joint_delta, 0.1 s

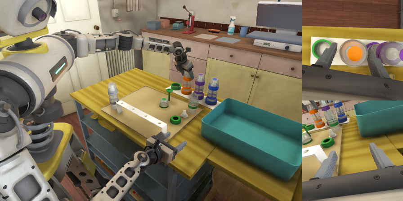R joints 18 21 -60 93 -40 -14 -111, 463 58 61, 72 67 -19, 68 -73 0, 72. L joints 80 49 -94 43 -101 52 32, 619 535 127, 41 25 -88, 52 -85 0, 66. Torso joints 459. Base. Camera 337 -503 603, 4 85 -53, 100 -6 -2

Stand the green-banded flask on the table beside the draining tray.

L503505499509498503504500 B500500500
